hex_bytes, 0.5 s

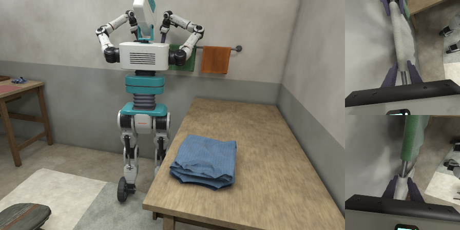R -84 157 2018, -18 91 37, -22 33 -92, 36. L -274 157 2064, 33 91 25, -22 33 -92, 35. Base. Camera 1432, 1 38 93, 100 -3 0

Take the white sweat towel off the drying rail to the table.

8017FC801800800800C747FD7FC80180A7FF7FBD11800800800
